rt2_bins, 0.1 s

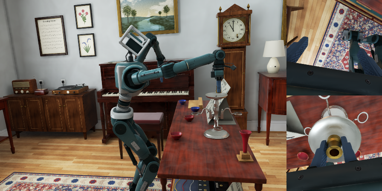R 549 -461 291, 0 0 -100, -27 -96 0, 31. L 299 379 244, 0 -1 -100, -6 -100 1, 110. Base. Camera 50 -1879 592, 3 98 -21, 100 -4 -6

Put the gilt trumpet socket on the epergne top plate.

0 125 129 126 128 128 128 252 128 128 128 128 128 128 0 128 128 128
